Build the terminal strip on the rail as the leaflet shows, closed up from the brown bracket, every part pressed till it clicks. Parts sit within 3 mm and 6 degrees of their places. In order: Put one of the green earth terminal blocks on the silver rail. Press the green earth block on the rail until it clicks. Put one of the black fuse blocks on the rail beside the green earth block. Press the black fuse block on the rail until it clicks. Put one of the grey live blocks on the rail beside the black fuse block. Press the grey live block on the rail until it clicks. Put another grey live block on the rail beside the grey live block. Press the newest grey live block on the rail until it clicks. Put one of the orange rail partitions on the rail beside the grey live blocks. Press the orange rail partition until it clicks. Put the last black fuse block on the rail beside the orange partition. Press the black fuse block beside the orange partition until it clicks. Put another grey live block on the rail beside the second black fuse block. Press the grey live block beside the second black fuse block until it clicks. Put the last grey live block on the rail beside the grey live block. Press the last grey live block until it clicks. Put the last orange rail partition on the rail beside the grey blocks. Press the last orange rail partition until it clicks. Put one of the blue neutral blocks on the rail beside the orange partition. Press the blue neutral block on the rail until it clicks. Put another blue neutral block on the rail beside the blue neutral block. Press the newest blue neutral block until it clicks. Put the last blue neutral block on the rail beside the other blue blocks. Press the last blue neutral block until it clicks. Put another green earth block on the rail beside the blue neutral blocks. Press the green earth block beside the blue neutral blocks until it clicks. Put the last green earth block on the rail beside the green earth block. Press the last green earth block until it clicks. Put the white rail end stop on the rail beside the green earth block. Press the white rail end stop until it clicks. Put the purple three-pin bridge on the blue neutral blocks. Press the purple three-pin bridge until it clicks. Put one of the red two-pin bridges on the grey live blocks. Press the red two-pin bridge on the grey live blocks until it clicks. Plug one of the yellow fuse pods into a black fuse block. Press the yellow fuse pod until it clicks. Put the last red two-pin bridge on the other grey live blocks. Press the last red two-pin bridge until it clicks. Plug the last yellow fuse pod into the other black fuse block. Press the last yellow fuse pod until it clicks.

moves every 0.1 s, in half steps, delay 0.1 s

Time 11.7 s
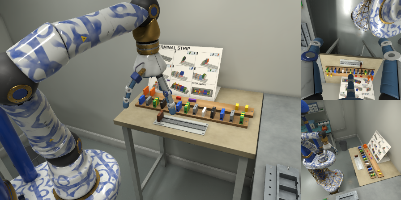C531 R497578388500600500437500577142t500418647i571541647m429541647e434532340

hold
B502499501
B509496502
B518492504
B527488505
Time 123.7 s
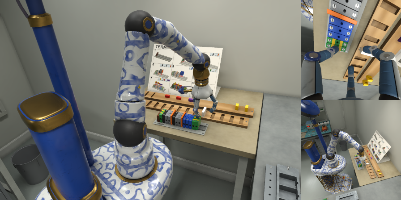C531 R551644465506600506559492580069t500457647i537522647m464521647e491534429

R500530500
hold
hold
R501526504t500497503
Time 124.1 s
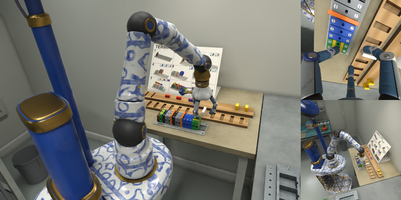C531 R551645465503600503559495581067t500460645i537522647m464521647e492535431

Rt500496503
R501520504507502494500t500492504i502501500m497501500
R501494504504508484500t500486504i506503500m493504500
R502468508499516475500t500485503e449484490
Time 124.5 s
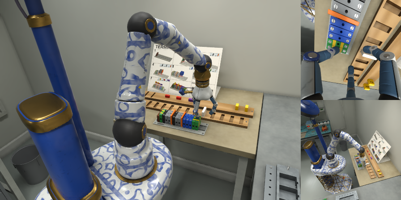C531 R551645465503600503559496580068t500459645i537522647m463521647e492535431

R513468525493522469500t500486501e447500519
R528486548491526467500t500499499m498501500e458524556
R540508559489526468500t500504499
R536514554487526470500t500506499
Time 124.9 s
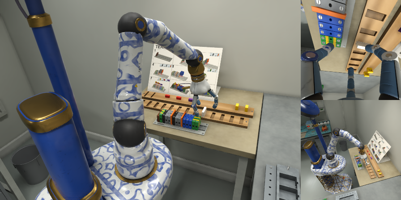C531 R556641472524597495570486570086t500446648i542525647m457525647e482539440

R523520537487526470500t500503499
R510524520490524472500
R502514508493514481500
R501504502
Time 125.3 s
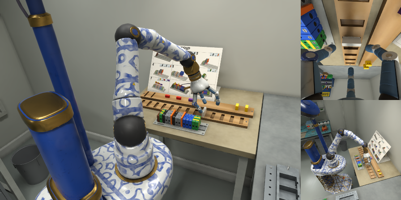C531 R560644478539590482578478559083t500450647i542525647m457525647e476548452

R500500500499500498500
hold
R500504500t500503500i498499500m502498500
R502516499t500508500i493496500m507496500
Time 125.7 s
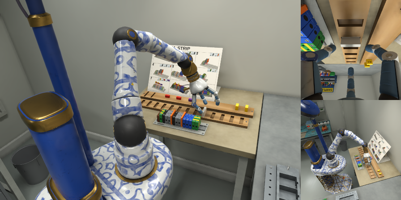C531 R560645479542589480578476558083t500450647i542525647m457525647e474550454

R501526498t500512500i490494500m510494500
R499524498501500502500t500512500i490494500m510494500
R499516498t500512500i489494500m511494500
Rt500512500i489494500m511494500
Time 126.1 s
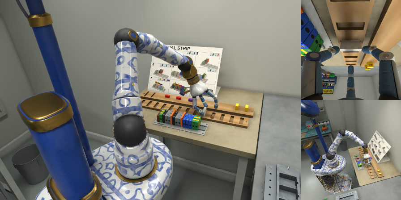C531 R560649479541589480578476558063t500461647i534520647m466520647e475552455

Rt500499500i500499500m511494500
Rt500503499i496495498m502499499
R501500502t500508497i491491496m504498497
R500484500t500513496i485489494m507496495
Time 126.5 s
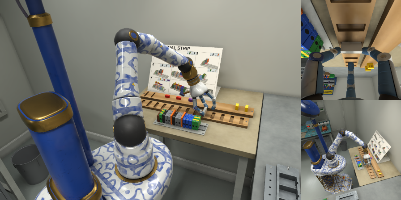C531 R560650479541589480578477558051t500464647i531520647m476514646e475552455

R499462498t500514496i485488495m509495496
R497436488
R493424475i489485495m503498499
R486430450
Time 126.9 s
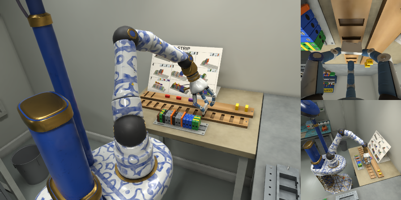C531 R560640477541589481578477558042t500466646i527522646m484509642e473545449

R478448429499500498500i491483495e470452438
R473474414e470458438
R475502413
R482536430
